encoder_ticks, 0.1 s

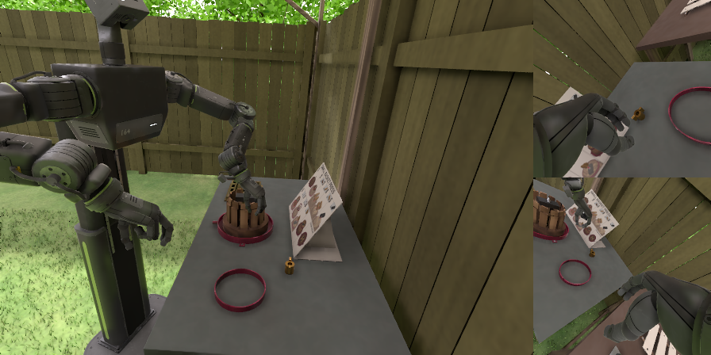R joints 93 90 -104 119 94 -44 -16, 436 -333 368, 0 1 -100, 76 65 1, 50, tips 13 8 105, 20 70 105, 5 71 105, -8 33 55, -17 32 50. L joints 64 41 -99 112 22 -69 89, 486 105 222, 0 -1 -100, -100 2 0, 15, tips 13 -25 104, 20 -53 105, 5 -53 105, -8 -34 55, -18 -33 50. Torso joints 923. Base. Camera 809 -683 715, -31 87 -39, 93 36 5
3110,3077,863,3403,3123,1548,1865,50,13,8,105,20,70,105,5,71,105,-8,33,55,-17,32,50,2781,2514,922,3326,2301,1267,3060,15,13,-25,104,20,-53,105,5,-53,105,-8,-34,55,-18,-33,50,923,0,0,2048

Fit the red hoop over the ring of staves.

3112,3078,865,3413,3113,1545,1878,50,12,8,105,20,71,105,5,70,105,-8,33,55,-18,32,49,2779,2522,922,3332,2298,1270,3062,15,13,-25,104,20,-53,105,5,-53,105,-8,-34,55,-18,-33,50,923,9,-3,2032
